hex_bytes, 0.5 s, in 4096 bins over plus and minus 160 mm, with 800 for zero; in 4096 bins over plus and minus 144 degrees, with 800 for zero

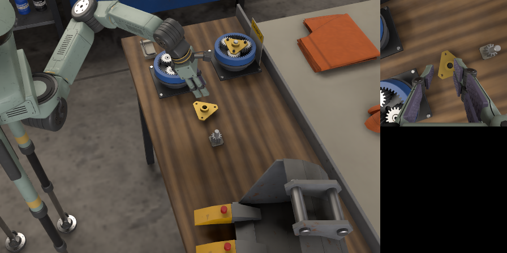R 34 1060 998, 39 92 3, -7 6 -100, 37. Base. Camera 1181, 0 79 62, 100 0 0

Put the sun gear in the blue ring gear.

A0AD8C9AE7C36EA86AB88800800800
